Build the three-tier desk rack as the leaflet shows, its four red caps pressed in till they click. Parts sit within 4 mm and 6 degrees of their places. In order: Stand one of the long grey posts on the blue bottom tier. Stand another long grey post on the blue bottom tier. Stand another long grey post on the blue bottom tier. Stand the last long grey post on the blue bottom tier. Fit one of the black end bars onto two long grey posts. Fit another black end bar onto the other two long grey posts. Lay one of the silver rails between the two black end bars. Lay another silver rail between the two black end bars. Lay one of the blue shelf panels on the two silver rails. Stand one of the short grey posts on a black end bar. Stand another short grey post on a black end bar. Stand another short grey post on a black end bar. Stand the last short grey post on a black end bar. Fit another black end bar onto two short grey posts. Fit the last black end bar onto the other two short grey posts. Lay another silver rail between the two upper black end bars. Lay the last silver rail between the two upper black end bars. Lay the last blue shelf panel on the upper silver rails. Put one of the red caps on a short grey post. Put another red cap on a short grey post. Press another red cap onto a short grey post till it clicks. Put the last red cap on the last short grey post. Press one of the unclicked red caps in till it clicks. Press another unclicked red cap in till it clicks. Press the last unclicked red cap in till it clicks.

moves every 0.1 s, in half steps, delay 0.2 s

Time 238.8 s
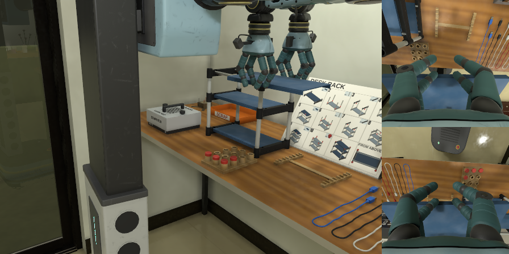C518 R549549493500600500438500578026t519479631i519521631m481522631r481479631e589486428 L585549521501600500563500422031t519523631i519476631m481477631r481523631e520485562

hold
R506496502
hold
B500503499
B501510495
Rm500501499 B502521490
B504532485
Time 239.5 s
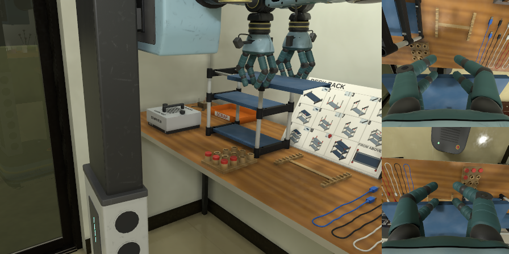C518 R549549493500600500438500578026t519479631i519521631m481522631r481478631e589485428 L585549521501600500562500422031t519523631i519476631m481477631r481523631e520485562

B505542480
B506550476
B507556473
B508561471
B508563469
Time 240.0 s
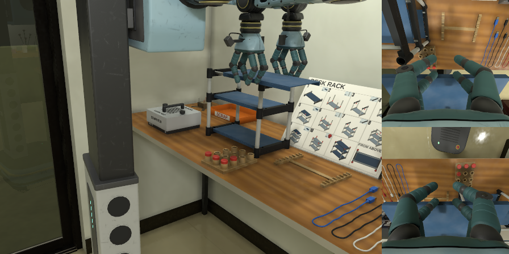C518 R544549507500600500443500582026t519479631i519521631m481522630r481479631e581485439 L582549533501600500557500418031t519523631i519476631m481477631r481523631e520485576

Rm500500501 B508564469
Lr500500499 B508562470
B508559472
B507553474
B505546478
